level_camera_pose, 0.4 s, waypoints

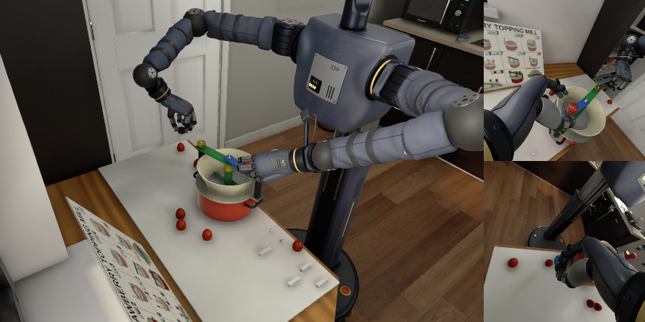R -165 656 1070, -1 100 0, 99 1 13, 17, tips 15 29 124, 24 61 125, 6 61 125, -10 41 57, -21 40 52. L 68 582 795, -32 60 73, 91 0 40, 51, tips 15 -14 124, 24 -79 125, 7 -80 125, -10 -40 66, -21 -39 59. Camera 827, 4 59 81, 100 -6 0
R459664517499600500599501513017t500500500i500500500m500500500r500500500l500500500 L517646449468560573591500540051t500500500i500500500m500500500r500500500l500500500

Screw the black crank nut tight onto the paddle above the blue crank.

R474652500500600500593500537002t500509498i499496499m500496498l500501499 L517645449468560573592500540050i499500500m500501500r500500499l500499500
